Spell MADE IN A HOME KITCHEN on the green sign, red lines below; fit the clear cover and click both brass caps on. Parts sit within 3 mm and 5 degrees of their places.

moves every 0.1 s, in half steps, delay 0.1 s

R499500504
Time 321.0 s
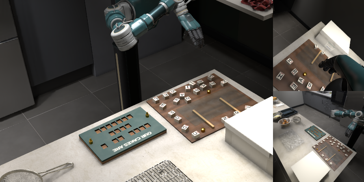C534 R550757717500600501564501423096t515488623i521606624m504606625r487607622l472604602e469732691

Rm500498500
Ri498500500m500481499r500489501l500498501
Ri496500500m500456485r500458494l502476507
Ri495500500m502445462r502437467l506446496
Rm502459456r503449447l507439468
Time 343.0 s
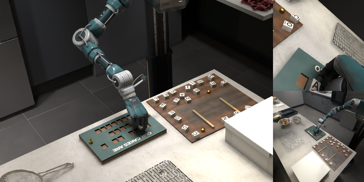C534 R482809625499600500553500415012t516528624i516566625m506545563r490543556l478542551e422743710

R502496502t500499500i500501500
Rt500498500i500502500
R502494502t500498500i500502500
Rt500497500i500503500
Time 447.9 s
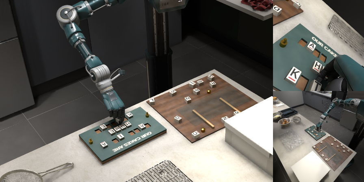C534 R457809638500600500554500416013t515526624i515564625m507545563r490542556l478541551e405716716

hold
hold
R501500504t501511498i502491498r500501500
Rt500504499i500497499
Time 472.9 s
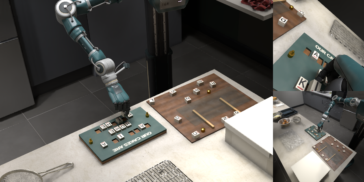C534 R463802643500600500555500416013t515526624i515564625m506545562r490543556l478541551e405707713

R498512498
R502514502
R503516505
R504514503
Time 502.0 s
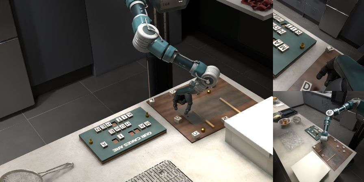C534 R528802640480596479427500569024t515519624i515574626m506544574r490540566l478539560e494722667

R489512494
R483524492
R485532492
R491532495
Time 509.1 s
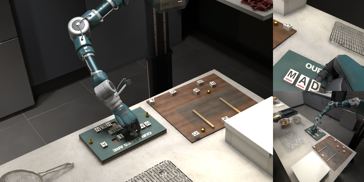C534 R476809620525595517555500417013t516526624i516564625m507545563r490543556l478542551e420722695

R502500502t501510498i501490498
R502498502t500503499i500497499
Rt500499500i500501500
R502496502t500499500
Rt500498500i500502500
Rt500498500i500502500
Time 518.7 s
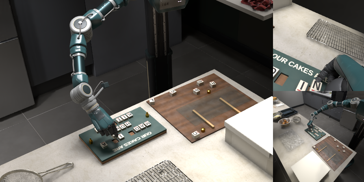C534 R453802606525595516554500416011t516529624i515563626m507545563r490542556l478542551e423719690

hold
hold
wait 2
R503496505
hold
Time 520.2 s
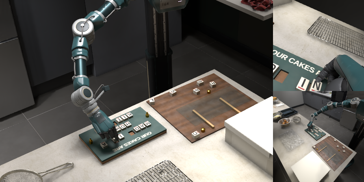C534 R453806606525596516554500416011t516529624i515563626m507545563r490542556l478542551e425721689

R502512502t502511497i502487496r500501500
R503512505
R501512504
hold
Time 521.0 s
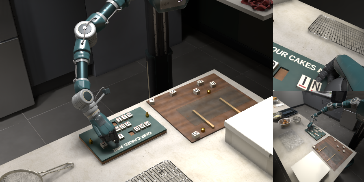C534 R453809605525596516554500416013t517527624i516564626m507545563r490543556l478542551e427724688

R501498504t500499500i500501500
R501496504t500499500i500501500
Rt500499500i500501500
R501494504t500498500i500502500
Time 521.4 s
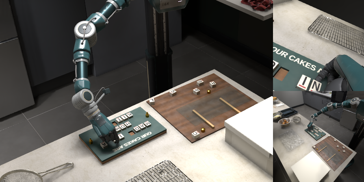C534 R453809605525596516554500416016t517525624i515566626m507545563r490543556l478542551e427724688

Rt500492500i500509500m500499504r500498503l500499503
R501492504t499493500i500510499m500499506r500497504
R501484504t499497500i500506500m499500506r500498506l501498506
R504470503500502500500t499500500i500501500m499500506r500500504
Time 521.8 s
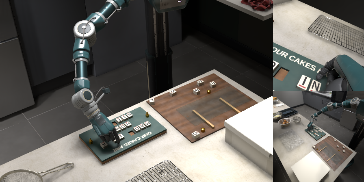C534 R453808606525596516554500416026t516518624i515575625m507544568r490540560l478540554e426723689

R517450506500508500500t499501500m499500505r500500503l500500503
R533436509500516500500m500499504r500500502l500500502e466448515
R549444511500526500500m500500502r500500502
R561468513500532500500m500500502r500500502
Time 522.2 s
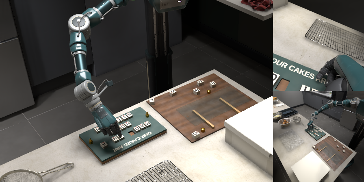C534 R458797606526596513545500411025t515519624i515575626m506543573r490540564l478539558e420713692

R563486513500532500500m500500501r500500502l501500501
R557490510500528498500
R547492509500524498500
R541496510500522500500
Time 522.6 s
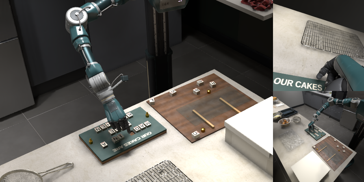C534 R469796607528596508528500404025t515519624i515575626m506544574r490540566l479539559e419708692

R537498509500520500500
R535498509500518500500
R537498509502516498500
R539498511500518500500
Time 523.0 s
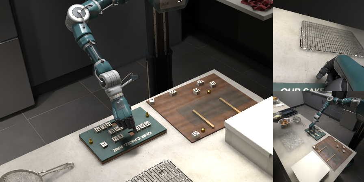C534 R476795608529596504514500401025t515519624i515575626m506543574r490540566l479539559e421704688

R545500512500522500500
R553500511500528500500
R569500512500536500500
R587498512500544500500
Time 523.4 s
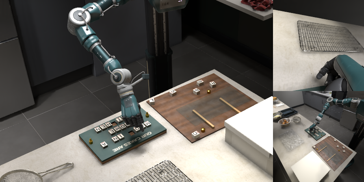C534 R485795609530596500498501400025t515519624i515575626m506543574r490540566l479539559e422707688

R601496514500552500500e558540460
R609498515500556500500e580536447
R613498516498558500500
R615500514500558500500
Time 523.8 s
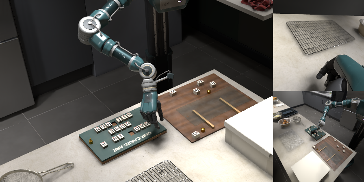C534 R505795611528595489463500407025t515519624i515575626m506543574r490540566l479539559e433715680

R613502516500560500500
R611506515500558502500e643540459
R603516514502554502500e643536473
R591522513502546502500e633534488
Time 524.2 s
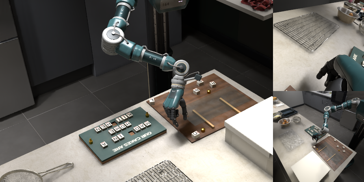C534 R530797613520595478426500433025t515519624i515575626m506543574r490540566l479539559e465726669

R563528511500532500500e599530500
R535526509500518500500
R512516504500508500500
hold
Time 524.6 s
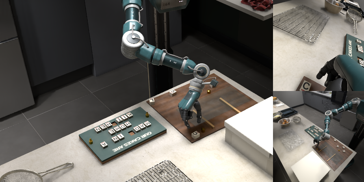C534 R539802614516596476416500446025t515519624i515575626m506543574r490540566l479539559e479731670

R502498502
hold
R504498503
Re501518508
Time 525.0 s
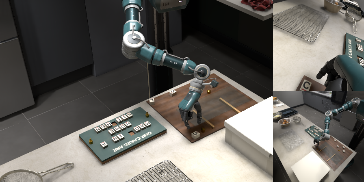C534 R539802614516596475416500446025t515519624i515575626m506543574r490540566l479539559e480731670

Re499536518
Re499548524
R502498502498500500500e502548527
Re504546527
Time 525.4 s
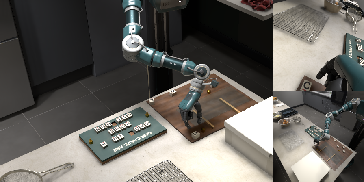C534 R539802614516596476416500446025t515519624i515575626m506543574r490540566l479539559e479736673

Re508544529
Re509538525
hold
hold
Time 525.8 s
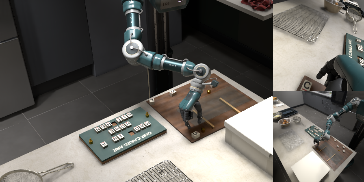C534 R539802614516596475416500446025t515519624i515575626m506543574r490540566l479539559e480746679

hold
R503506494
R506514487
R509526481500502500500
R509534481
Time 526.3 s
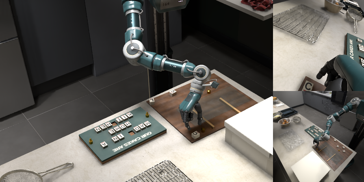C534 R539804612516596475416500446025t515519624i515575626m506543574r490540566l479539559e483746679

R506532489
R503524496
R500512502
hold
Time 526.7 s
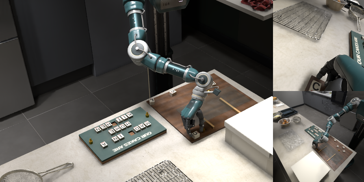C534 R540810610516596475415500447025t515519624i515575626m506543574r490540566l479539559e486747680

hold
hold
R502500502t500503500i500496500
Rt500505500i500494500
R502502502
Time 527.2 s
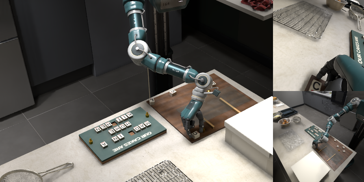C534 R540811610516596475415500447023t516520624i516573626m506543574r490540566l479539559e486747680

Rt499505500i499494500
Rt499504500i499494500
R501496504t500504500i500494500
R499494504t500500499i500497500
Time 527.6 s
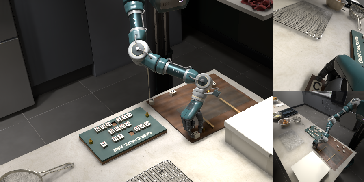C534 R540811610516596475415500447014t515526625i515567626m506543574r490540566l479539559e486747680

R500490502t501505499i501493498
R500480502t501511497i502489496m500500497r500500497l500500498
R499466504t501514497i502487496
R491446507498494500500m500500497r500500497l501500497
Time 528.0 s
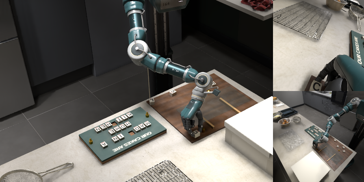C534 R540809610516596475415500447013t515525624i515564625m506543573r490540565l479539559e485747680

R476432511500488500500t501514497m500500497r500500497
R447442517500474500500m500500497l501501498e402480492
R420462523500460500500m500500497r500500497l500500498
R401484529500452500500
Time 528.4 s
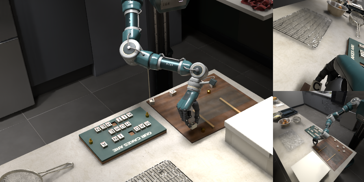C534 R533797612519595477423500436013t515527624i515564625m506544569r490540561l479540555e466743679

R399492530500448500500m500500497r500501497l500500498
R399498532500448500500
R401498533500448500500m500500497r500501497l500501498e362442549
R399500532500448500500
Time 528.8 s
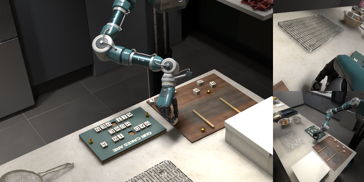C534 R512795618526595485450500413013t515527624i515564625m506544566r490541558l479540553e436735687

R399498530500446500500m500501498r500501498l500501498
R397500530500446500500
R399500528500448500500
R403502527500450500500
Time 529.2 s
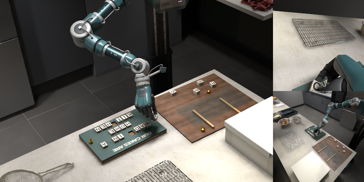C534 R491795624529596495486500401013t515527624i515564625m506545563r490542556l478541551e416721700

R412500526500454500500
R424498522500462500500
R437498517500468500500
R447498515500472500500
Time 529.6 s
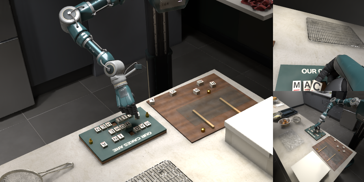C534 R474795629529596505516500401013t515527624i515564625m506545563r490542556l478541551e408710707

R456500512500476500500
R460500513500478500500
R462502515500478500500
R459504517500478500500
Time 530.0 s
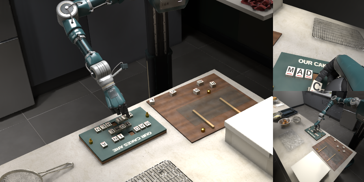C534 R464795631528596510532500405013t515527624i515564625m506545563r490542556l478541551e406706710

R457508516500476500500
R453514518500474500500
R453520516498472500500
R466526511498478500500
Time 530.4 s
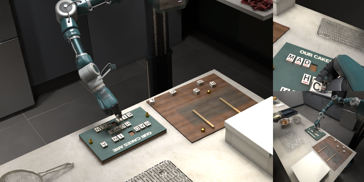C534 R454798634526595515548500412013t515527624i515564625m506545563r490542556l478541551e405707711

R485526508
R497516506500496500500
hold
hold
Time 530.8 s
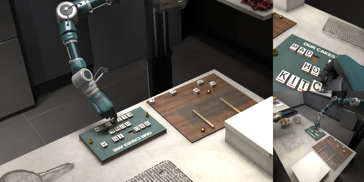C534 R451802635525595516555499416013t515527624i515564625m506545563r490542556l478541551e406709711

R502502500
R503508496
R503512496
R502514500
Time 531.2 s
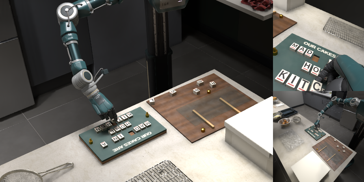C534 R451804635525595516555500416013t515527624i515564625m506545563r490542556l478541551e406710710

R502512502
R502512502
R502512502
R502512502
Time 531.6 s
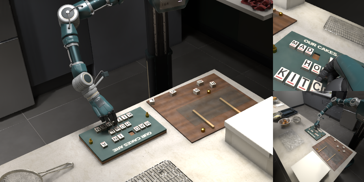C534 R451807635525595516555500416013t515527624i515564625m506545563r490542556l478541551e407712709

R502512502
R502510502
Re505500491
hold
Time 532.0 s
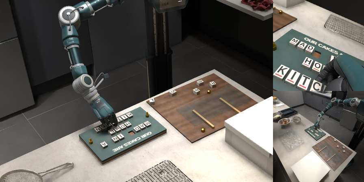C534 R451809635525595516554500416013t515527624i515565625m506545563r490542556l478541551e408713708

hold
hold
Rt501509498i501491498m500500499r500501500
R504500503t500503499i500497499m500500499
Rt500499500i500501500m500500501r500499500
